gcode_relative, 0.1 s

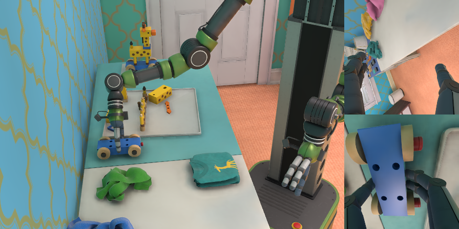R 613 -496 38, 7 6 -100, -74 -67 -9, 50, tips 0 -54 145, 12 13 147, -12 13 146. L 600 221 178, 75 0 -66, -66 0 -75, 126, tips 0 75 145, 12 -74 147, -12 -74 147. Base. Camera 1478 479 1029, -65 -52 -56, -61 79 -4

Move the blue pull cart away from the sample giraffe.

T1 G91 G1 X-0.5 Y0.2 Z-1.9 A0.0 B0.0 C0.0 S35.5
